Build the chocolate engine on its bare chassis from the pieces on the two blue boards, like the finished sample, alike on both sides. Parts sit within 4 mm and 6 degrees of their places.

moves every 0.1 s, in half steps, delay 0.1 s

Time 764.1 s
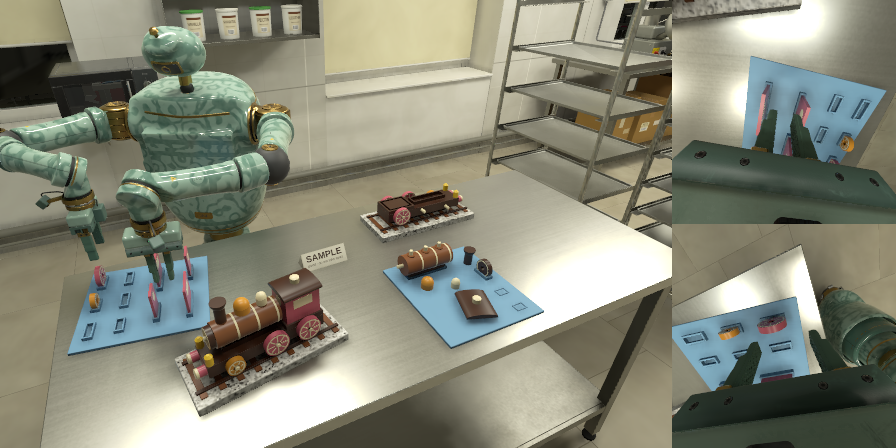C531 R347655476500600499473501596067e284599514 L402652440500600500404500473020e460601483

R497514486 L477508503
R494528478 L457520503
R492536473 L447528501
R494532480 L460530502
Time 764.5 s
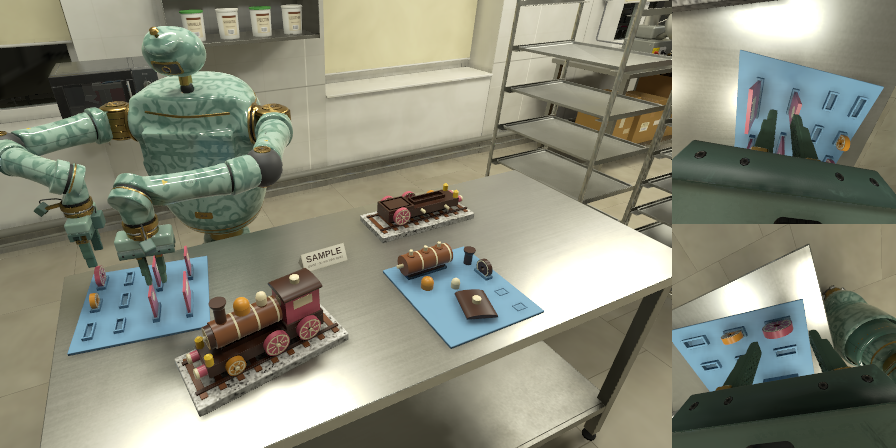C531 R346660472500600499473501596067e285601512 L395656440500600500404500473020e453603483

R498524490500498500500 L481526503
L497514503
hold
hold
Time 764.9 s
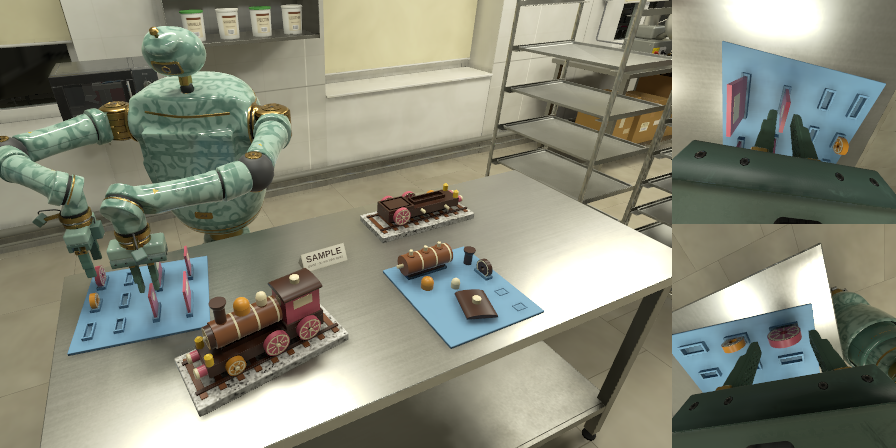C531 R345663471500600500472500596067e286603512 L392659441500600500404500473020e451605483

R499500502
hold
hold
hold
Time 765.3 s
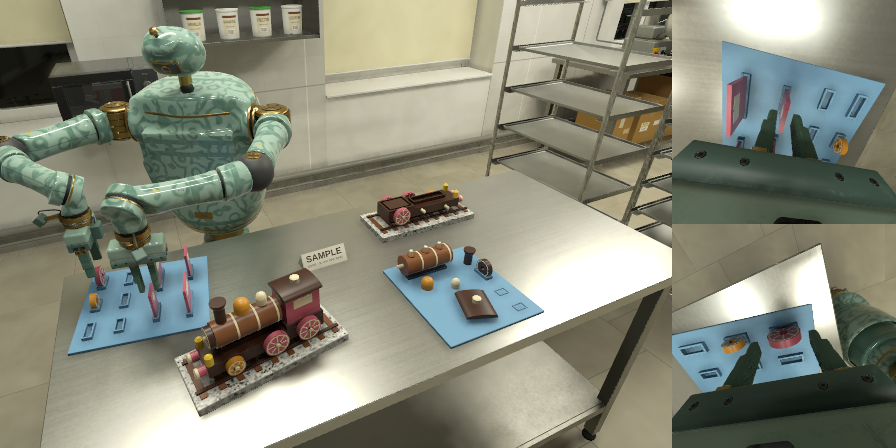C531 R345663471501600500472501596067e285603512 L392659441500600500404500473020e451605483

hold
hold
hold
hold
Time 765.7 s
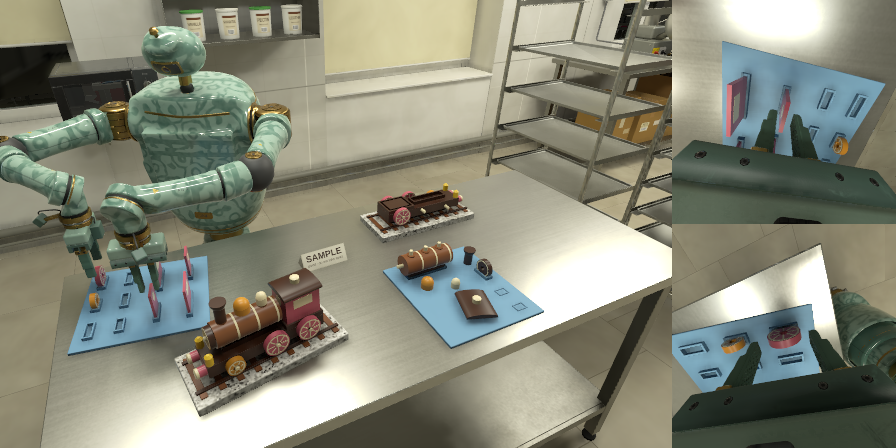C531 R345663471501600500472501596067e285603512 L392659441500600500404500473020e451605483

hold
hold
L499500502
hold
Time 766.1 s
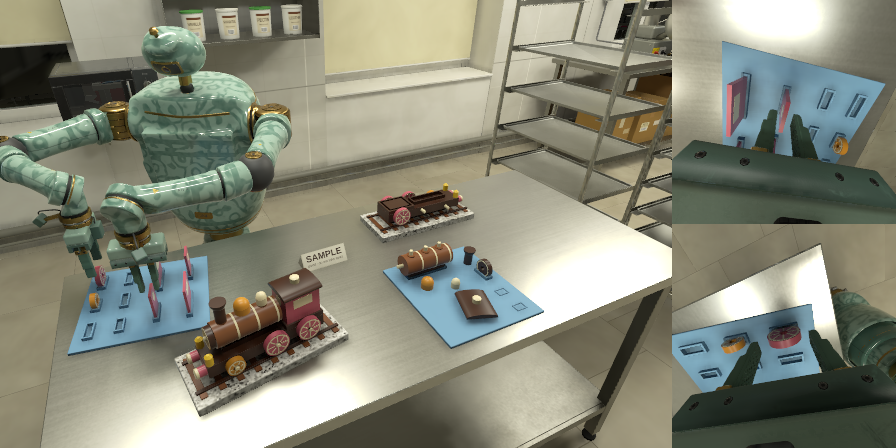C531 R345663471501600500472501596067e285603512 L392659441500600500404500473020e451605483

hold
hold
hold
hold
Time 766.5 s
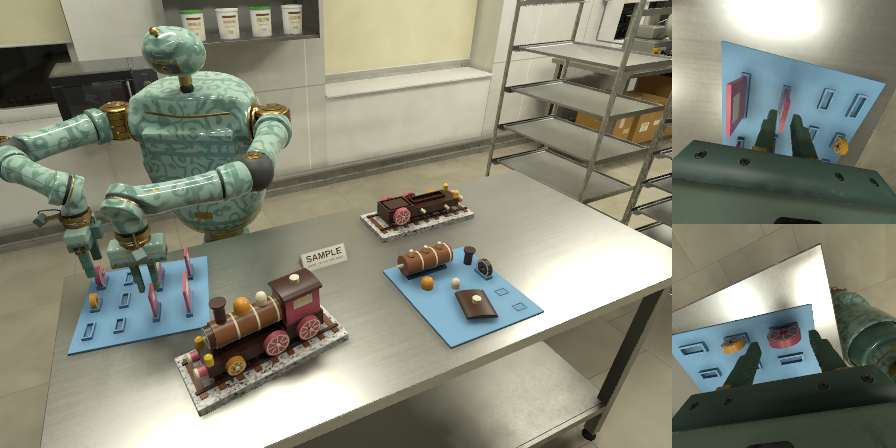C531 R345663471501600500472501596067e285603512 L392659441500600500404500473020e451605483

hold
hold
hold
hold
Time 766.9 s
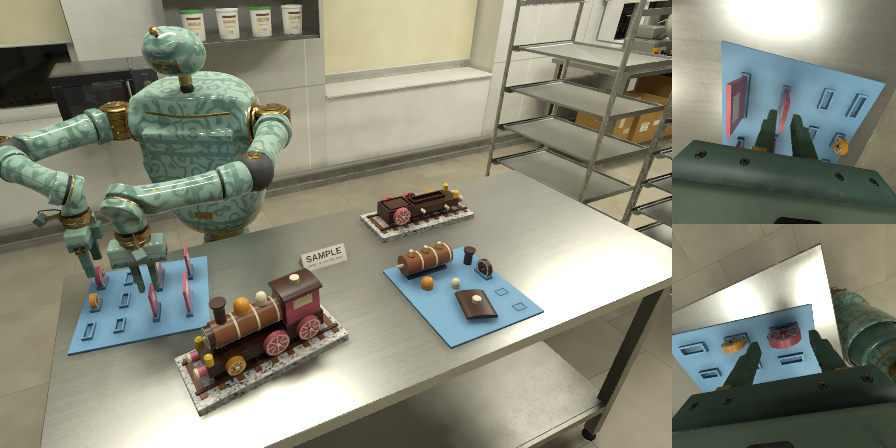C531 R345663471501600500472501596067e285603512 L392659441500600500404500473020e451605483

hold
hold
hold
hold
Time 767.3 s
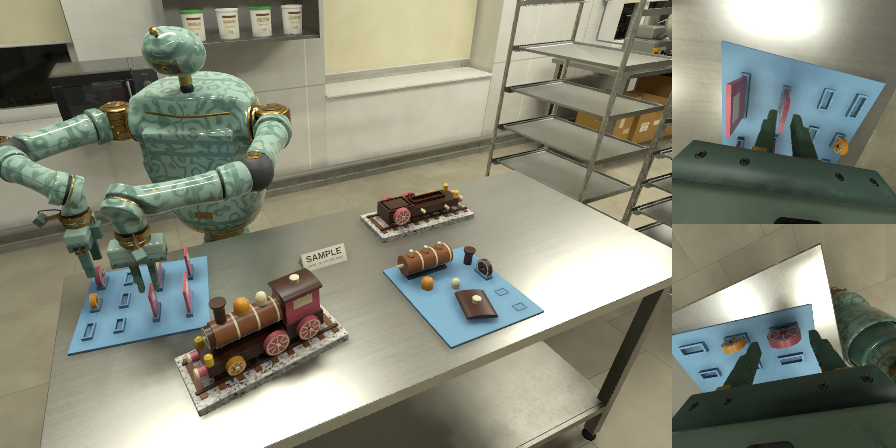C531 R345663471501600500472501596067e285603512 L392659441500600500404500473020e451605483

hold
hold
hold
hold
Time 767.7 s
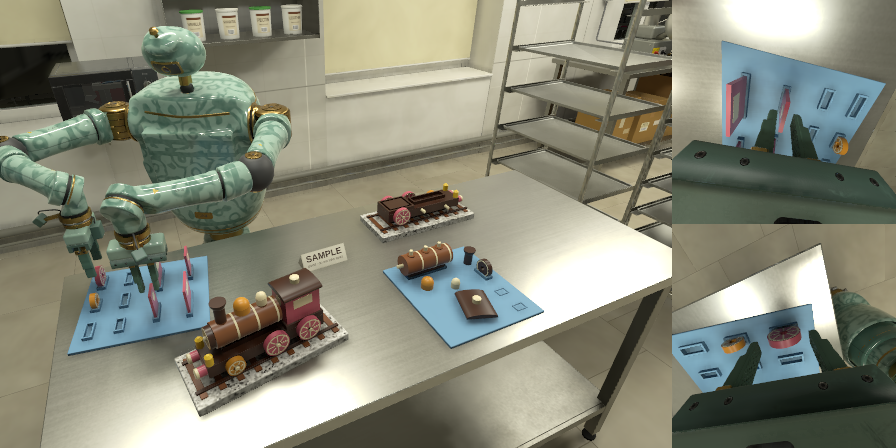C531 R345663471501600500472501596067e285603512 L392659441500600500404500473020e451605483

hold
hold
hold
hold
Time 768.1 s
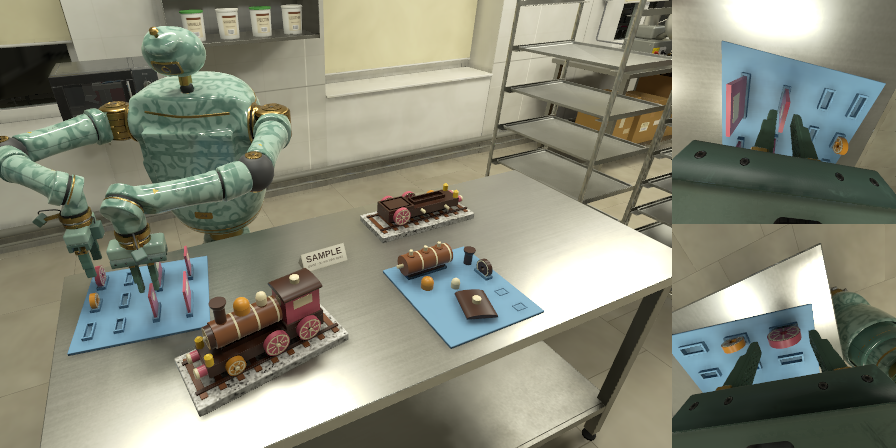C531 R345663471501600500472501596067e285603512 L392659441500600500404500473020e451605483

hold
R502512501 L500508500
R502528501 L500518500
R502540501 L500528500
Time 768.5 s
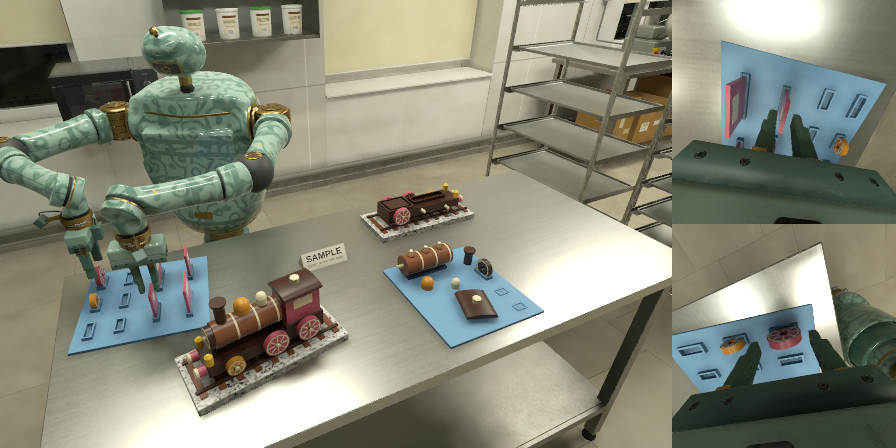C531 R345666471501600500472500596067e286605512 L392661441500600500404500473020e450606483

R500544500 L500530500
R500534500 L499522502
R500520500 L501510503
L501504503
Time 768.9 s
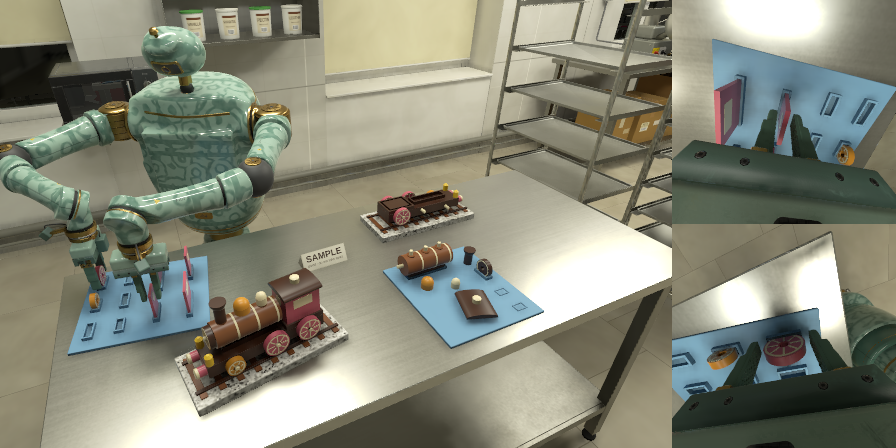C531 R346673470501600500472500596067e286609512 L392666441500600500404500473020e450609483

R499502502498502499481 L502502501500500500480
L500500500
R499498502500500500500
hold
